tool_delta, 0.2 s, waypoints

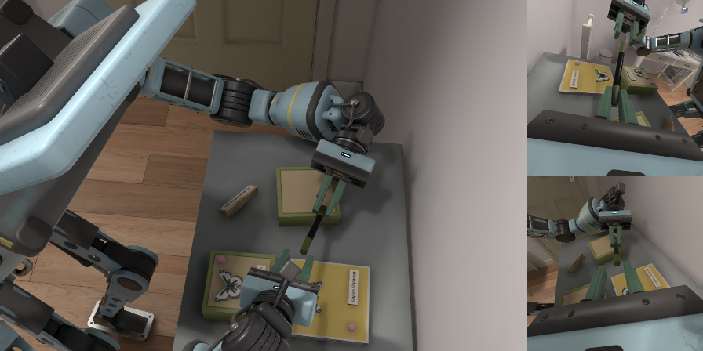R 59 883 466, 32 41 85, 94 -7 -32, 30. L 115 940 605, -40 27 -87, -91 -10 39, 13. Base. Camera 1027, 0 81 59, 100 0 0

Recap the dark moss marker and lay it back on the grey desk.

R490483456500500500500 L488497473503494500494 B500500500
